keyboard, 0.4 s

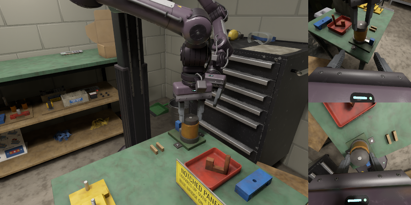R 107 321 528, 0 100 1, -99 0 -14, 50. L 177 321 644, -43 55 -72, -86 0 52, 78. Base. Camera 1197, -2 44 90, 100 4 0

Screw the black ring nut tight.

R> e45 x10
